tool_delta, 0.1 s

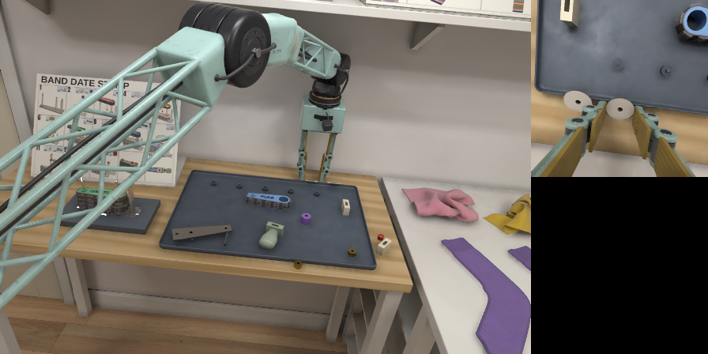R 195 611 1056, 0 100 3, -100 0 6, 45. Base. Camera 644, 4 52 86, 100 -8 0

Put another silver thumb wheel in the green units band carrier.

R500499494500500500491
